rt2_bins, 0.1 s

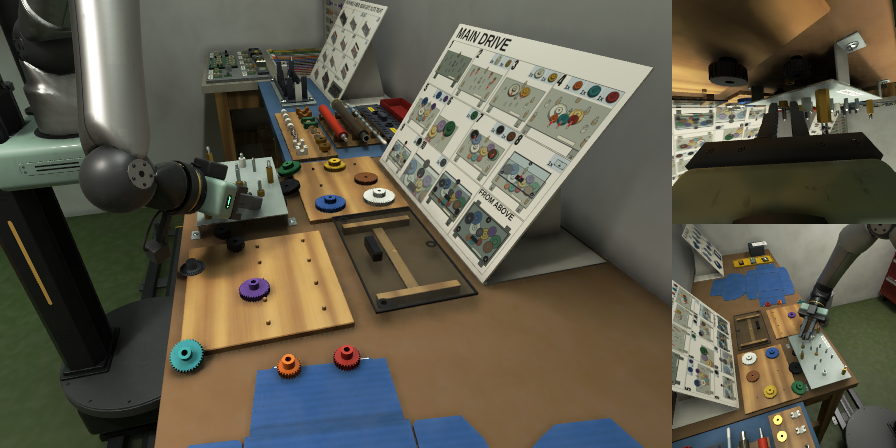R 362 -357 48, 60 60 -53, -71 71 -1, 17. Base. Camera 366 -957 362, 19 83 -53, 97 -23 -2

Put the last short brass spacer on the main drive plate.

0 128 128 135 128 128 128 193 128 128 128
